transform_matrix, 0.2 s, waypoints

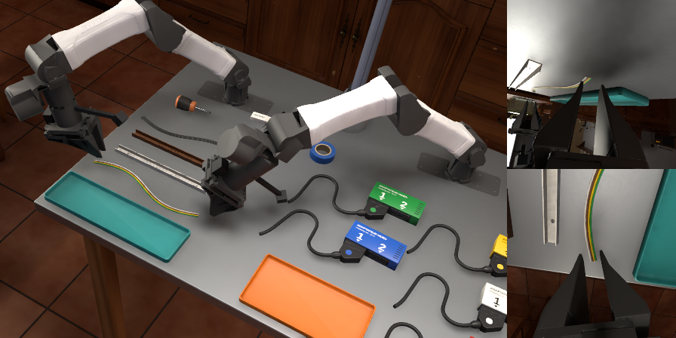R 430 -472 45, -7 17 -98, 97 23 -2, 20. L 455 -173 30, 26 -62 -74, 92 40 -1, 20. Camera 1193 133 976, -67 -21 -71, -38 92 9
right matrix: -0.223 0.973 -0.065 0.430 0.958 0.231 0.170 -0.472 0.180 -0.025 -0.983 0.045; gripper: 0.020
left matrix: -0.308 0.915 0.260 0.455 0.678 0.402 -0.615 -0.173 -0.668 -0.013 -0.744 0.030; gripper: 0.020

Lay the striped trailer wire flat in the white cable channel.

right matrix: -0.192 0.979 -0.064 0.433 0.964 0.201 0.174 -0.475 0.183 -0.028 -0.983 0.041; gripper: 0.021
left matrix: -0.281 0.924 0.258 0.459 0.677 0.381 -0.629 -0.178 -0.680 -0.002 -0.733 0.027
